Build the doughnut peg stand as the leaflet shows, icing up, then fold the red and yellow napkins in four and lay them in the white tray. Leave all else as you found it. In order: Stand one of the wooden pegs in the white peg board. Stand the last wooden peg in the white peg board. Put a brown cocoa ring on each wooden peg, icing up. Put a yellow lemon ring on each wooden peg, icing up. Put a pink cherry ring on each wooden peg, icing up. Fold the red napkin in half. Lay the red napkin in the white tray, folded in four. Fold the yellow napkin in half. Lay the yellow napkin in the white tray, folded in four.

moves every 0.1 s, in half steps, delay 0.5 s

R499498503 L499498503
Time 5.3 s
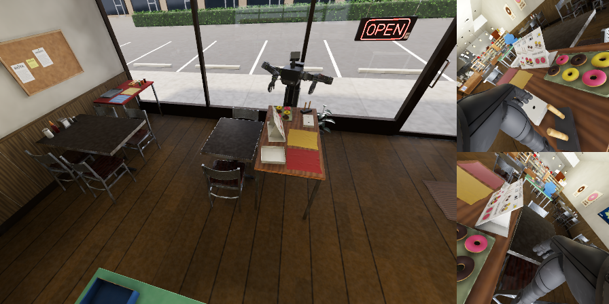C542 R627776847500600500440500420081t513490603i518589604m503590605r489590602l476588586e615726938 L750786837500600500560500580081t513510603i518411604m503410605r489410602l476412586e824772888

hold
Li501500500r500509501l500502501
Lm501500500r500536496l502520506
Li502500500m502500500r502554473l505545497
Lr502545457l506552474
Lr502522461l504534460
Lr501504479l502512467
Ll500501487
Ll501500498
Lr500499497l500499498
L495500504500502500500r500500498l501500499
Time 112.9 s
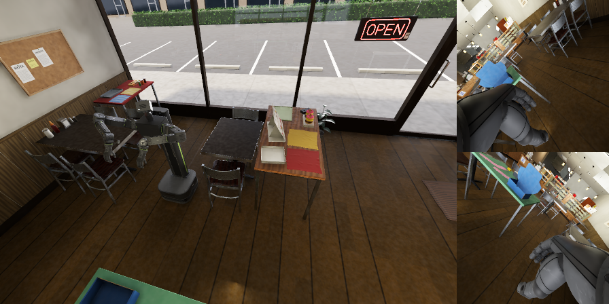C542 R224783549501600500487500401045t513510604i517568605m504568605r490569602l477570592e180726631 L301783528501600500540500592045t513490605i517432605m503432605r490431602l477429592e385740568

B538500501
B536500500
B534500500
B533500500
B531500500
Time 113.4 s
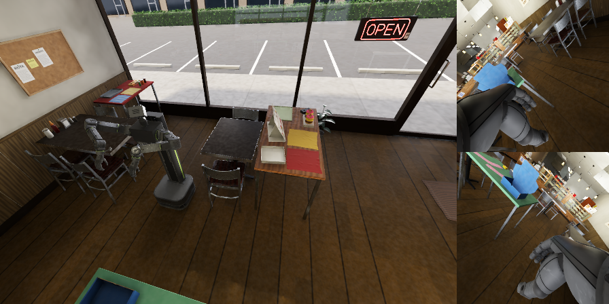C542 R218783526501600500487500401045t513510604i517568605m504568605r490569602l477570592e173726608 L294783505501600500540500592045t513490605i517432605m503432605r490431602l477429592e378740544

B528500500
B525500500
B523500500
B521500500
B519500500
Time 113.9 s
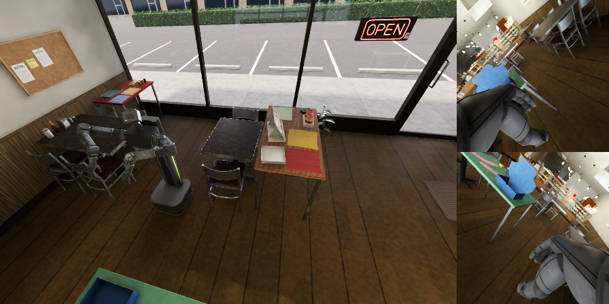C542 R213783508501600500487500401045t513510604i517568605m504568605r490569602l477570592e168726589 L289783486501600500540500592045t513490605i517432605m503432605r490431602l477429592e373740526

B517500500
B515500500
B512500500
B510500500
B507500500
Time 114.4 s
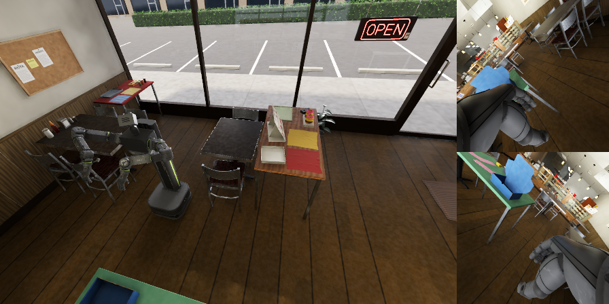C542 R209783495501600500487500401045t513510604i517568605m504568605r490569602l477570592e164726577 L286783473501600500540500592045t513490605i517432605m503432605r490431602l477429592e369740513

B505500500
hold
B503501500
B508506500
B515512500
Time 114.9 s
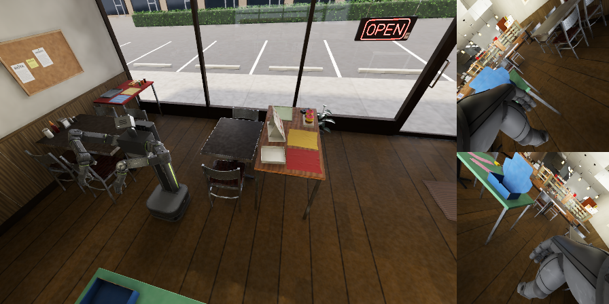C542 R207783487501600500487500401045t513510604i517568605m504568605r490569602l477570592e162726569 L283783466501600500540500592045t513490605i517432605m503432605r490431602l477429592e367740506

B523519499
B531525500
B538530500
B543534500
B547538499
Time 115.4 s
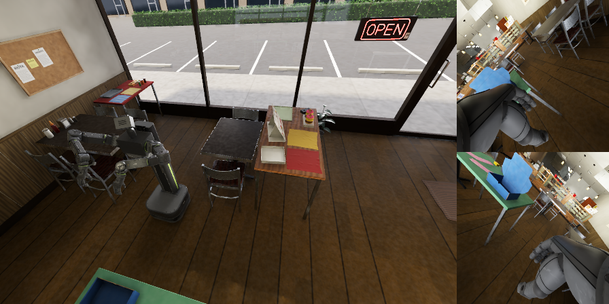C542 R207782486501600500487500401045t513510604i517568605m504568605r490569602l477570592e162726566 L283782464501600499540500592045t513490605i517432605m503432605r490431602l477429592e367740503

B551541499
B553542500
B554543500
B554543500
B553542499
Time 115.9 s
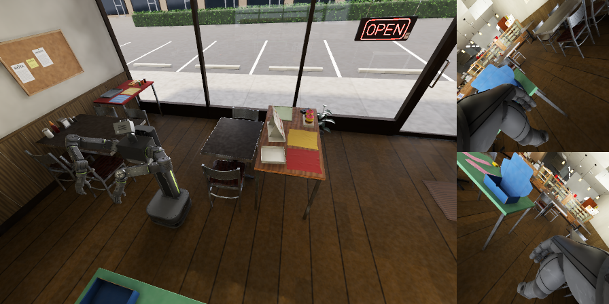C542 R215783464501600500487500401045t513510604i517568605m504568605r490569602l477570592e171726546 L292783443501600500540500592045t513490605i517432605m503432605r490431602l477429592e375740483

B551540500
B547538500
B542534500
B537529499
B531524500
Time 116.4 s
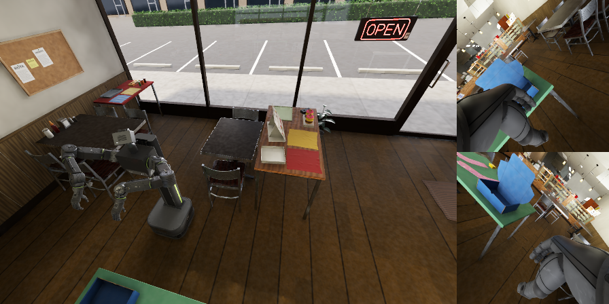C542 R229783431501600500487500401045t513510604i517568605m504568605r490569602l477570592e185726513 L306783409501600500540500591045t513490605i517432605m503432605r490431602l477429592e389740449

B523518500
B515512500
B507506500
B502503500
B500503500
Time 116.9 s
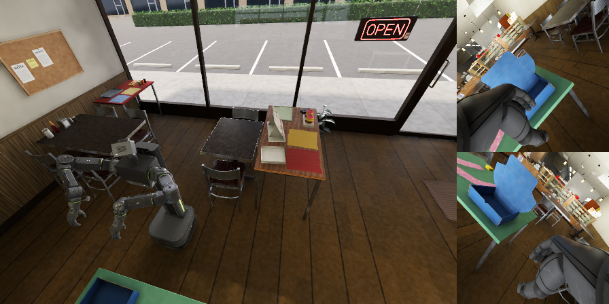C542 R241783402500600500486500401045t513510604i517568605m504568605r490569602l477570592e196726485 L318783380500600500541500591045t513490605i517432605m503432605r490431602l477429592e401740421

B500506500
B500510500
B500514500
B500517500
B500520500
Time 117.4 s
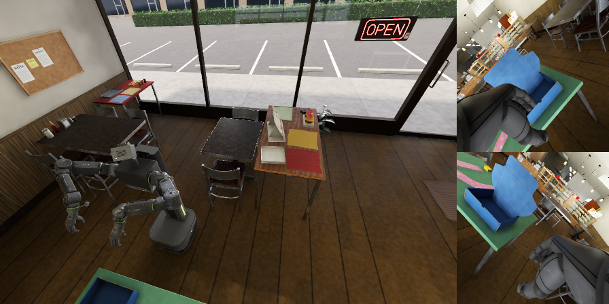C542 R245783394501600500486500401045t513510604i517568605m504568605r490569602l477570592e200726476 L321783372500600500540500591045t513490605i517432605m503432605r490431602l477429592e405740412

B500523500
B500526500
R503498501 B500529500
B500532499
B500534499
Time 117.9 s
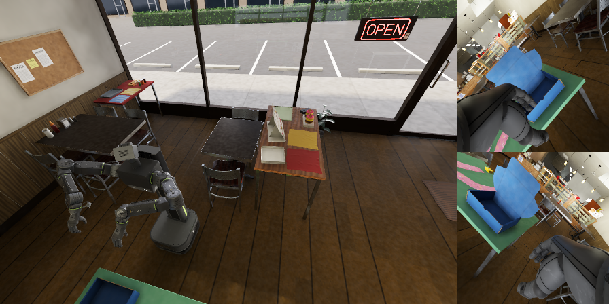C542 R250783392501600500486500401045t513510604i517568605m504568605r490569602l477570592e206726474 L327783371501600500540500591045t513490605i517432605m503432605r490431602l477429592e410740410

B500537500
B500540500
B500543500
B500546500
B500549500
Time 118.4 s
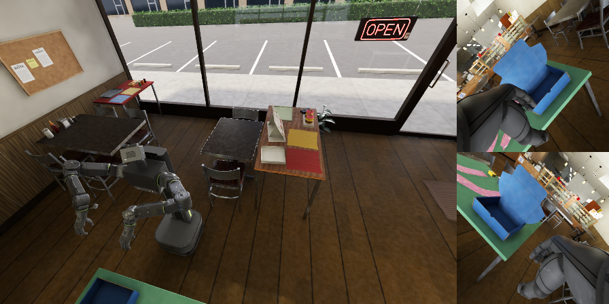C542 R264783389501600500486500401045t513510604i517568605m504568605r490569602l477570592e220726471 L340783367501600500541500591045t513490605i517432605m503432605r490431602l477429592e424740406

B500551500
B500553500
B500555500
B500557500
B500559500
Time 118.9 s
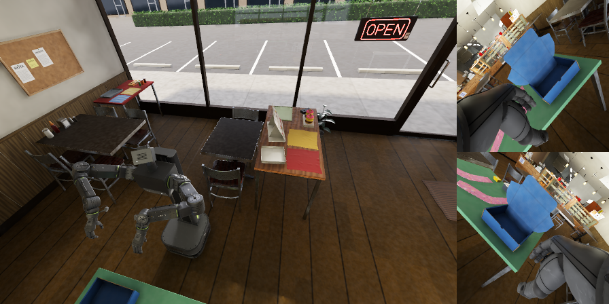C542 R285783383501600500486500401045t513510604i517568605m504568605r490569602l477570592e241726465 L361783361501600500541500591045t513490605i517432605m503432605r490431602l477429592e445740400

B500562500
B500564499
B500565499
B500566500
B500568500
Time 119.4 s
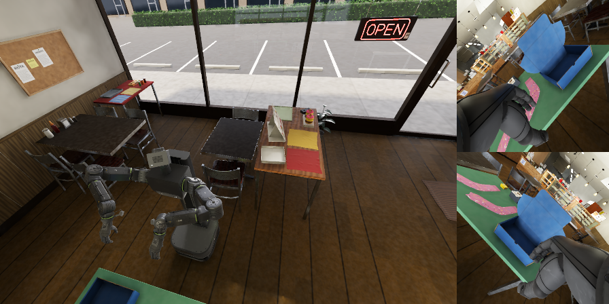C542 R312783375501600500486500401045t513510604i517568605m504568605r490569602l477570592e268726457 L389783353501600500541500591045t513490605i517432605m503432605r490431602l477429592e473740392

B500569500
B500570500
B500572500
B500573500
B500573500
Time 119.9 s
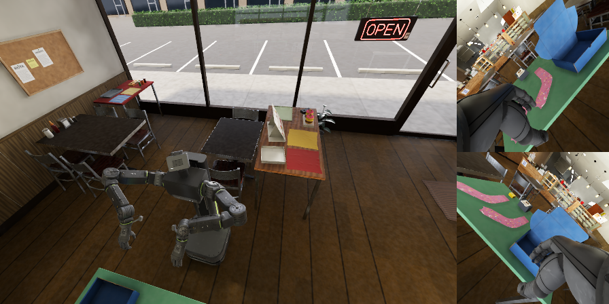C542 R345783365501600500486500401045t513510604i517568605m504568605r490569602l477570592e301726447 L422783343501600500541500591045t513490605i517432605m503432605r490431602l477429592e506740382

B500573500
B500574499
B500575499
B500575500
B500575500
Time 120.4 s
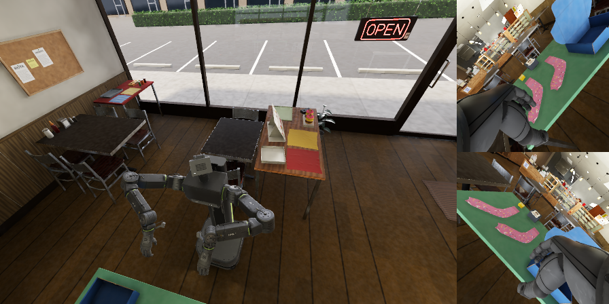C542 R382783355501600500486500401045t513510604i517568605m504568605r490569602l477570592e338726437 L458783332501600500541500591045t513490605i517432605m503432605r490431602l477429592e542740372

B500575500
B500575500
B500574500
B500574499
B500573499
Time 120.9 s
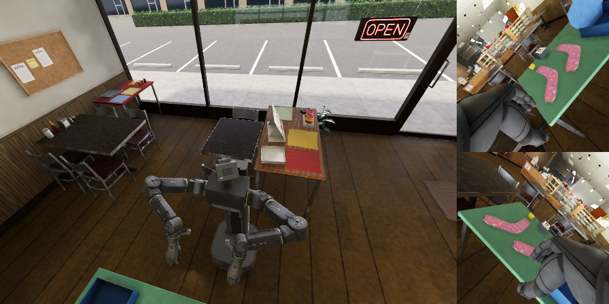C542 R420783344501600500486500401045t513510604i517568605m504568605r490569602l477570592e376726426 L497783321501600500541500591045t513490605i517432605m503432605r490431602l477429592e580740360

B500572500
B500571500
B500571500
B500570500
B500568500
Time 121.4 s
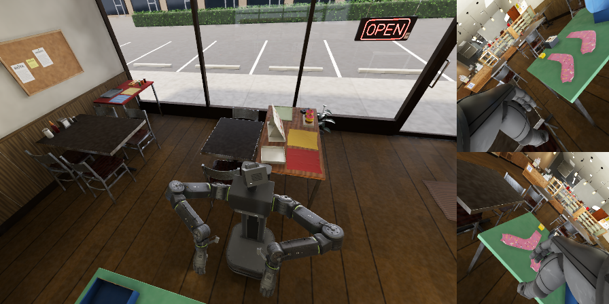C542 R459783332501600500486500401045t513510604i517568605m504568605r490569602l477570592e415726414 L535783310501600500541500591045t513490605i517432605m503432605r490431602l477429592e619740349

B500566500
B500565500
B500563499
B500562499
B500560500
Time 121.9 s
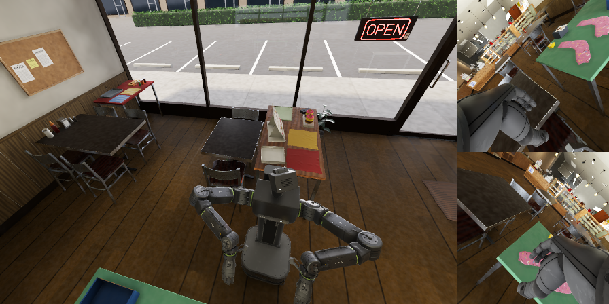C542 R495783322501600500486500401045t513510604i517568605m504568605r490569602l477570592e451726404 L572783299501600500541500591045t513490605i517432605m503432605r490431602l477429592e655740338

B500558500
B500555500
B500553500
B500551500
B500548500
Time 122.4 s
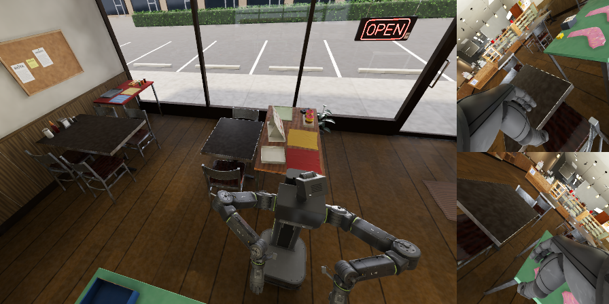C542 R528783312501600500486500401045t513510604i517568605m504568605r490569602l477570592e484726394 L605783289501600500541500591045t513490605i517432605m503432605r490431602l477429592e688740328

B500545500
B500543500
B500541499
B500538500
B500535500
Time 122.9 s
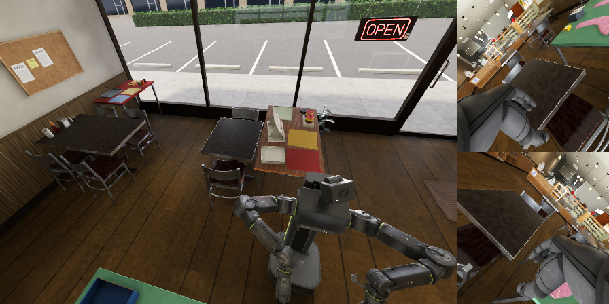C542 R557783303501600500486500401045t513510604i517568605m504568605r490569602l477570592e513726386 L633783281500600500541500591045t513490605i517432605m503432605r490431602l477429592e717740320

B500532500
B500529500
B500526500
B500523500
B500519500
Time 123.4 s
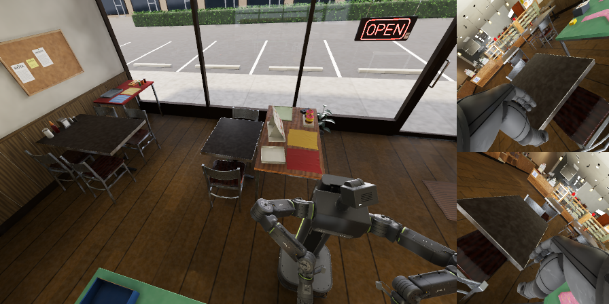C542 R578783297501600500485500401045t513510604i517568605m504568605r490569602l477570592e535726379 L655783274500600500541500591045t513490605i517432605m503432605r490431602l477429592e738740313

B500516500
B500513500
B500511500
B500507500
B500504500
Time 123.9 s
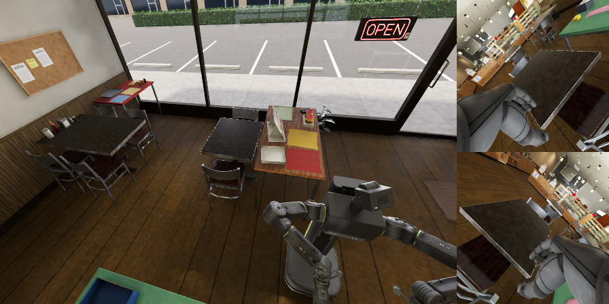C542 R593783293501600500485500401045t513510604i517568605m504568605r490569602l477570592e549726375 L669783270500600500541500591045t513490605i517432605m503432605r490431602l477429592e753740309

hold
hold
hold
hold
hold
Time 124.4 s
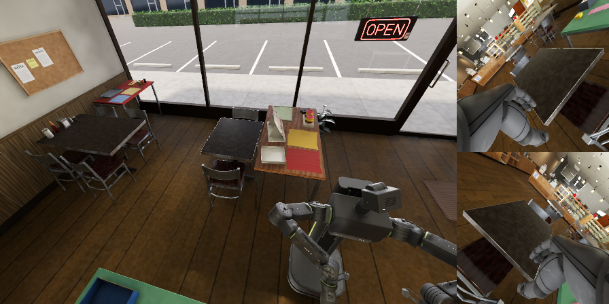C542 R599783291500600500485500401045t513510604i517568605m504568605r490569602l477570592e555726373 L676783268500600500541500591045t513490605i517432605m503432605r490431602l477429592e759740307

hold
B498500497
B494501491
B489502484
B484502478
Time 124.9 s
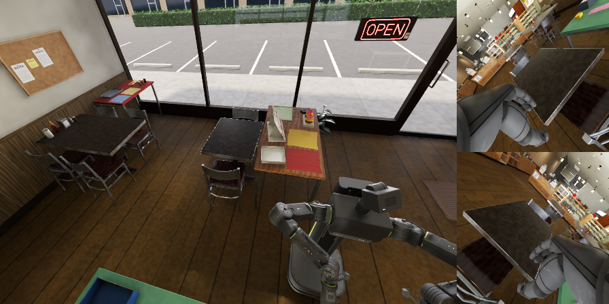C542 R599783291501600500486500401045t513510604i517568605m504568605r490569602l477570592e556726373 L676783268501600500541500591045t513490605i517432605m503432605r490431602l477429592e760740307

B480503472
B475504465
B471505459
B468505454
B464506449
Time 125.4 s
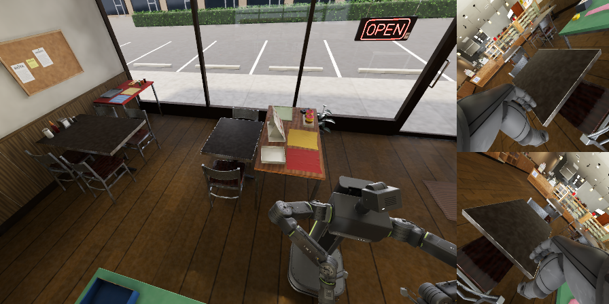C542 R598783294501600500483500401045t513510604i517568605m504568605r490569602l477570592e556726378 L673783270501600500544500590045t513490605i517432605m503432605r490431602l477429592e758740307

B460507443
B457508438
B454509434
B451509430
B449510426
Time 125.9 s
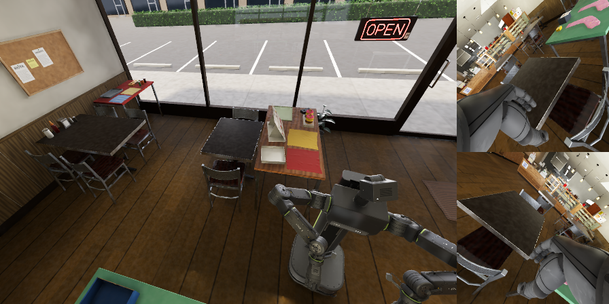C542 R591783318501600500470500405045t513510604i517568605m504568605r490569602l477570592e561726407 L662783284501600500555500583045t513490605i517432605m503432605r490431602l477429592e752740309

B447511423
B445511420
B443511418
B442512416
B441512415
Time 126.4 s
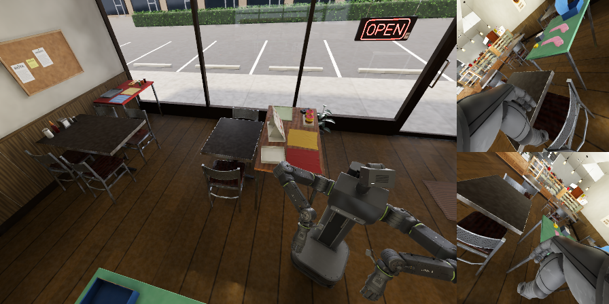C542 R586783361501600500449500414045t513510604i517568605m504568605r490569602l477570592e577726453 L648783310501600500573500568045t513490605i517432605m503432605r490431602l477429592e740740314

B440512414
B440512414
B440513414
B441513414
B442512415
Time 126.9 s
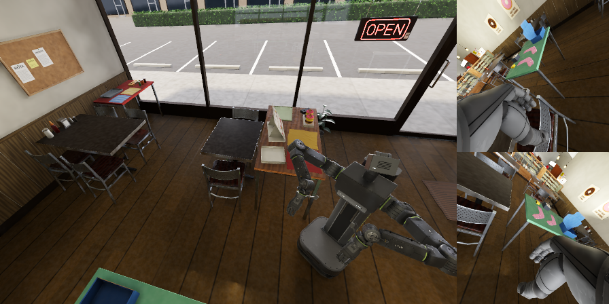C542 R594783414501600499425500433045t513510604i517568605m504568605r490569602l477570592e614726505 L638783348500600499590500543045t513490605i517432605m503432605r490431602l477429592e728740323

B443511418
B444511420
B446511422
B448510425
B450509429
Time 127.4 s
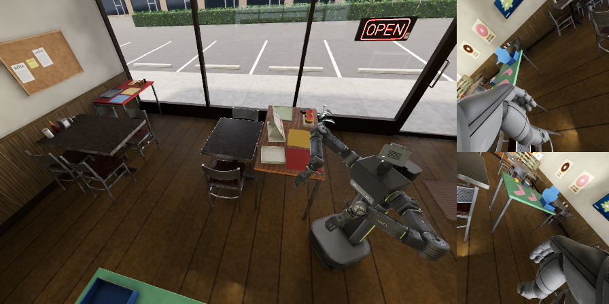C542 R621783466500600499408500460045t513510604i517568605m504568605r490569602l477570592e668726546 L642783389500600499599500513045t513490605i517432605m503432605r490431602l477429592e719740337

B453509433
B457508437
B460507442
B463506447
B467506453
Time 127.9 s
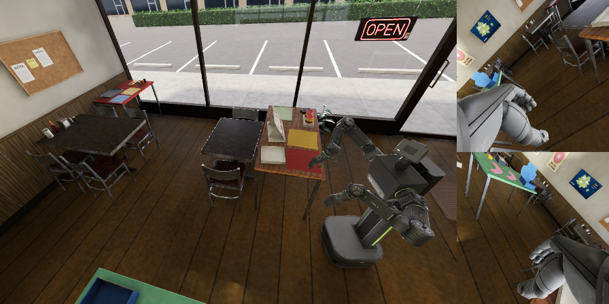C542 R659783504500600499401500489045t513510604i517568605m504568605r490569602l477570592e727726566 L656783424500600499599500483045t513490605i517432605m503432605r490431602l477429592e714740352

B471505458
B475504464
B479503470
B483503476
B488502483
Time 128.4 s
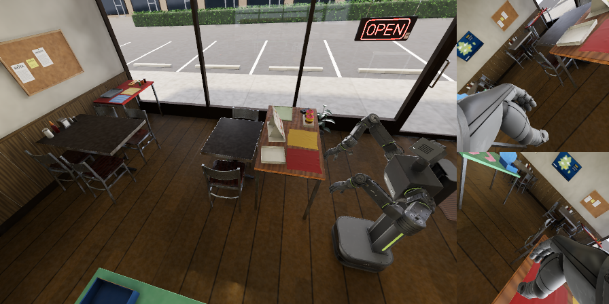C542 R694783524500600499401500512045t513510604i517568605m504568605r490569602l477570592e775726570 L674783447500600499592500461045t513490605i517432605m503432605r490431602l477429592e714740364

B492501490
B497500496
hold
hold
hold
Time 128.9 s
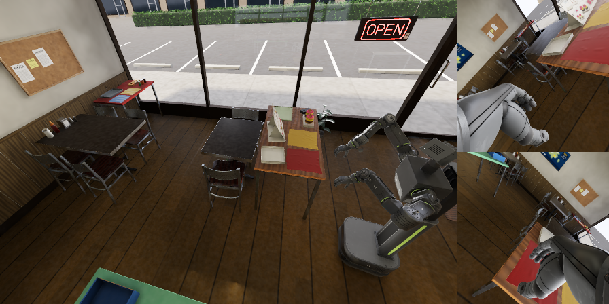C542 R716783532500600499403500525045t513510604i517568605m504568605r490569602l477570592e802726567 L686783458500600499586500450045t513490605i517432605m503432605r490431602l477429592e715740371

hold
hold
hold
hold
R502510506t500502500i500498500m500498500r500497500l500498500 L501508508t500498500i500502500m500502500r500502500l500502500
